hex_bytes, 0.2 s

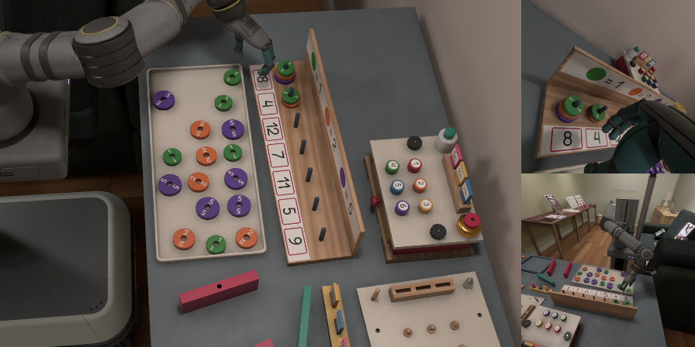R 51 1137 929, -4 100 -3, 82 2 -57, 42, tips 12 12 105, 18 67 106, 3 67 105. Base. Camera 1226, 5 86 51, 100 -6 0

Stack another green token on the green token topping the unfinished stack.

7F366D9368417067B8790800800800800800800800800800800800800
